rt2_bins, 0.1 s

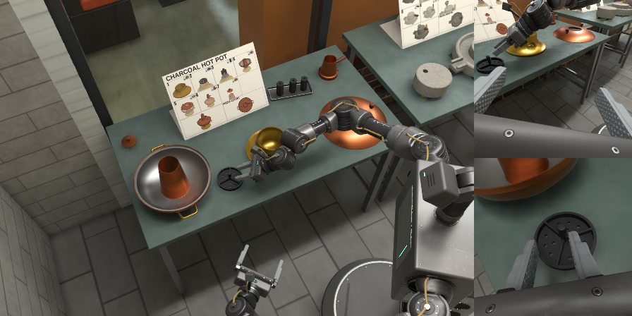R 711 -238 82, 80 9 -59, 11 -99 0, 38. L 542 133 207, -12 -97 -20, -97 16 -18, 110. Base. Camera 436 681 1623, 16 -53 -83, -97 -23 -4

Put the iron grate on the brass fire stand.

0 132 126 127 128 127 129 166 128 128 128 128 128 128 0 128 128 128
